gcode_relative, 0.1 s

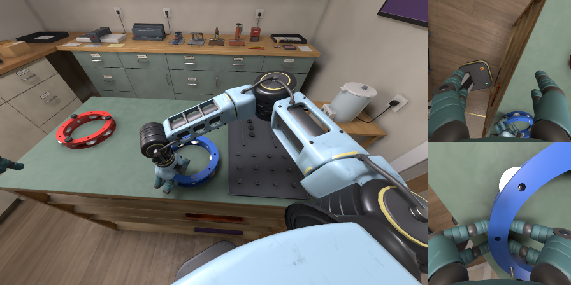R 400 -17 15, 2 -4 -100, 61 -79 5, 19, tips 19 -17 107, 19 19 108, -19 18 108, -19 -17 108. L 437 343 199, 0 0 -100, 98 -21 0, 112, tips 19 66 131, 19 -66 131, -19 -66 131, -19 66 131. Base. Head -26 49. Camera 124 -33 496, 59 -29 -76, -44 -90 0

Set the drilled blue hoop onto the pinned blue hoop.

T1 G91 G1 X-0.1 Y0.0 Z0.4 A0.0 B0.0 C0.0 S5.4
T1 M100 (thumb) 0.0 -5.5 3.0
T1 M100 (index) 0.0 9.5 7.5
T1 M100 (middle) 0.0 10.0 8.5
T1 M100 (ring) 0.0 -9.0 6.0
